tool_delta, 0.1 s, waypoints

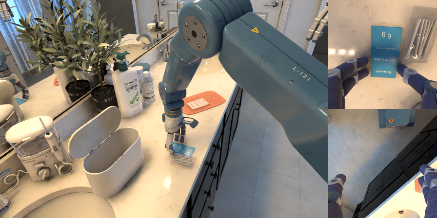R 544 255 746, 0 100 0, -94 0 -33, 126, tips 0 -75 146, 12 74 147, -12 74 147. L 2 577 584, 1 100 1, -43 1 -90, 50, tips 0 34 145, 12 -33 147, -12 -32 147. Camera 1493, -4 58 82, 100 7 0

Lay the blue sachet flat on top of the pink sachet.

R500500500500500500500 L500499501501500501487t500493500i500507500m500508500
